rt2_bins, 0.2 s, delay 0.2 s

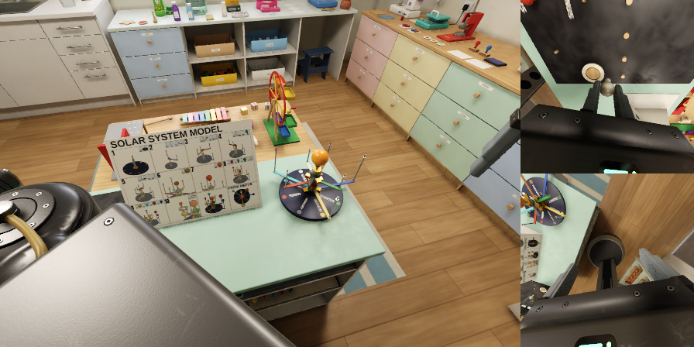R 441 -120 471, 0 0 -100, 0 -100 0, 110. L 50 626 110, 13 -20 -97, 82 57 -1, 24. Base. Head 36 48. Camera 114 47 681, 54 39 -74, 59 -81 0

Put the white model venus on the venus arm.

0 128 128 128 128 128 128 0 166 108 136 131 130 120 222 128 128 128 128 128
